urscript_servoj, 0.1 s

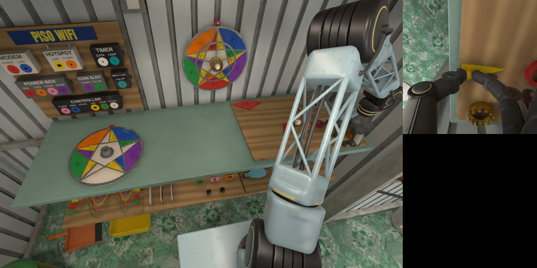R joints 26 41 -41 99 33 53 -82, 449 -562 39, 0 0 -100, 100 2 0, 6, tips 0 -17 175, 30 116 164, 0 12 177, -30 110 169. Torso joints 334. Base. Camera 17 188 724, 65 -13 -75, -19 -98 0
servoj([0.4590, 0.7229, -0.7165, 1.7232, 0.5768, 0.9219, -1.4353])
rq_move(245)
set_thumb([0.000, -0.017, 0.175])
set_index([0.030, 0.116, 0.164])
set_middle([0.000, 0.012, 0.177])
set_ring([-0.030, 0.110, 0.169])
set_torso([0.334])
set_base([0.000, 0.000, 0.0000])

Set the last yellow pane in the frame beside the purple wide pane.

servoj([0.4400, 0.6864, -0.7344, 1.7189, 0.5466, 0.9552, -1.4101])
rq_move(255)
set_thumb([0.000, -0.002, 0.169])
set_index([0.030, 0.108, 0.169])
set_middle([0.000, -0.009, 0.168])
